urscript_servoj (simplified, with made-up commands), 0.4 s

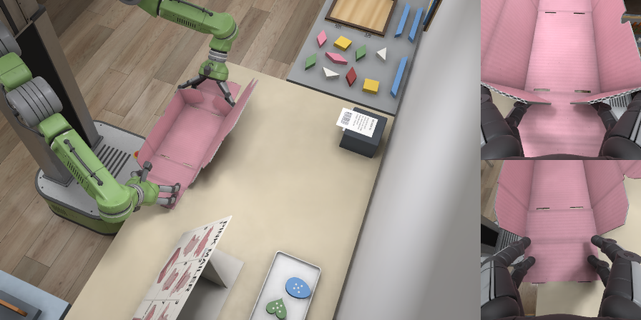R joints 23 19 35 18 74 -112 7, 526 -224 29, 0 67 -75, 100 0 0, 94, tips 18 -55 147, 18 55 146, -18 53 147, -18 -53 147. L joints 9 2 49 26 72 -101 17, 525 107 28, 3 -65 -76, -100 -3 -1, 126, tips 17 101 127, 18 -105 127, -18 -52 147, -18 57 145. Torso joints 785. Base. Camera 971 -721 1179, -19 50 -85, 92 39 2
right: servoj([0.4088, 0.3307, 0.6101, 0.3174, 1.2920, -1.9504, 0.1265])
right: rq_move(65)
right: set_thumb([0.018, -0.055, 0.147])
right: set_index([0.018, 0.055, 0.146])
right: set_middle([-0.018, 0.053, 0.147])
right: set_ring([-0.018, -0.053, 0.147])
left: servoj([0.1591, 0.0343, 0.8482, 0.4536, 1.2516, -1.7681, 0.2892])
left: rq_move(0)
left: set_thumb([0.017, 0.101, 0.127])
left: set_index([0.018, -0.105, 0.127])
left: set_middle([-0.018, -0.052, 0.147])
left: set_ring([-0.018, 0.057, 0.145])
set_torso([0.785])
set_base([0.000, 0.000, 0.0000])

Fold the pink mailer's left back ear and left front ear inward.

right: servoj([0.4083, 0.3558, 0.5579, 0.3102, 1.2806, -1.9259, 0.0934])
right: set_index([0.018, 0.055, 0.147])
right: set_middle([-0.018, 0.039, 0.149])
right: set_ring([-0.018, -0.038, 0.149])
left: servoj([0.1478, 0.0721, 0.8086, 0.4264, 1.2405, -1.7605, 0.2843])
left: set_thumb([0.018, 0.090, 0.138])
left: set_index([0.018, -0.094, 0.136])
left: set_middle([-0.018, -0.057, 0.147])
left: set_ring([-0.018, 0.054, 0.145])
set_torso([0.783])
set_base([0.000, 0.000, -0.0003])
